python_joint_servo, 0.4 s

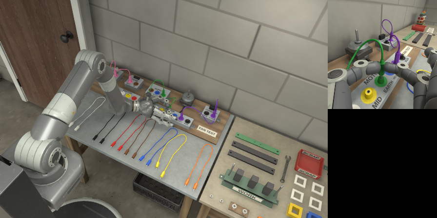R joints -9 72 -6 95 88 -81 104, 724 -190 88, 57 -80 -18, -81 -58 0, 5, tips 0 -16 158, 30 96 176, 0 12 161, -30 95 176. Torso joints 845. Base. Camera -219 -559 1289, 59 25 -77, 46 -89 6
arm.servo_j([-0.154, 1.263, -0.106, 1.658, 1.534, -1.422, 1.816])
arm.gripper.move(0.005)
arm.move_thumb(0.000, -0.016, 0.158)
arm.move_index(0.030, 0.096, 0.176)
arm.move_middle(0.000, 0.012, 0.161)
arm.move_ring(-0.030, 0.095, 0.176)
torso.move(0.845)
base.move(0.000, 0.000, 0.000)

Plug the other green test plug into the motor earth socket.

arm.servo_j([-0.168, 1.268, -0.106, 1.667, 1.549, -1.434, 1.831])
arm.gripper.move(0.000)
arm.move_thumb(0.000, -0.007, 0.153)
arm.move_index(0.030, 0.095, 0.176)
arm.move_middle(0.000, -0.003, 0.152)
arm.move_ring(-0.030, 0.094, 0.176)
